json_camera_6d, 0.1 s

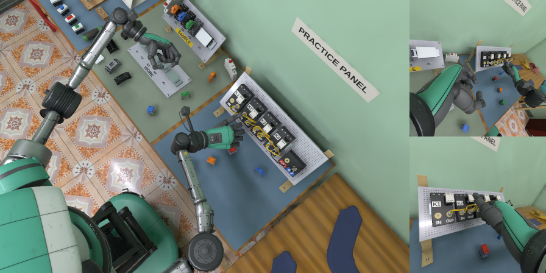R 97 -28 1050, 43 -18 89, 90 -3 -44, 0, tips 65 96 80, 22 55 80, 5 55 84, -12 51 79, -29 49 69. L -126 -228 1004, 23 95 19, -90 29 -33, 12, tips 18 -28 106, 18 -66 108, 6 -44 74, -10 -40 66, -22 -39 60. Base. Camera 1125, 0 -30 -95
{"right": {"position": [0.097, -0.028, 1.050], "rotation": [-0.107, -0.984, -0.143, 0.899, -0.035, -0.437], "gripper": 0.000, "thumb": [0.065, 0.096, 0.080], "index": [0.022, 0.055, 0.080], "middle": [0.005, 0.055, 0.084], "ring": [-0.012, 0.051, 0.079], "little": [-0.029, 0.049, 0.069]}, "left": {"position": [-0.126, -0.228, 1.004], "rotation": [0.373, 0.094, -0.923, -0.898, 0.288, -0.334], "gripper": 0.012, "thumb": [0.018, -0.028, 0.106], "index": [0.018, -0.066, 0.108], "middle": [0.006, -0.044, 0.074], "ring": [-0.010, -0.040, 0.066], "little": [-0.022, -0.039, 0.060]}, "base": [0.000, 0.000, 0.000]}

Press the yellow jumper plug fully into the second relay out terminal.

{"right": {"position": [0.103, -0.039, 1.049], "rotation": [-0.113, -0.991, -0.069, 0.911, -0.075, -0.405], "gripper": 0.000, "thumb": [0.064, 0.096, 0.080], "index": [0.022, 0.055, 0.081], "middle": [0.005, 0.055, 0.084], "ring": [-0.012, 0.052, 0.079], "little": [-0.029, 0.049, 0.069]}, "left": {"position": [-0.126, -0.228, 1.004], "rotation": [0.373, 0.094, -0.923, -0.898, 0.288, -0.334], "gripper": 0.012, "thumb": [0.018, -0.028, 0.106], "index": [0.018, -0.066, 0.108], "middle": [0.006, -0.044, 0.073], "ring": [-0.010, -0.040, 0.066], "little": [-0.021, -0.039, 0.060]}, "base": [0.000, 0.000, 0.000]}
